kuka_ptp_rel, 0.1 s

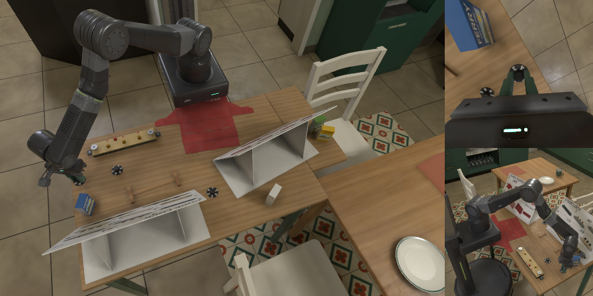R joints 54 66 59 0 55 -26, 384 -558 855, 0 0 -100, -47 -88 0, 21. Torso joints 528. Base. Camera 967 -253 1770, -49 23 -84, 36 93 4

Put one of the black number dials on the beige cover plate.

PTP_REL {A1 -0.02, A2 -0.06, A3 0.05, A4 0.00, A5 0.01, A6 0.02}
GRIP(0.0)
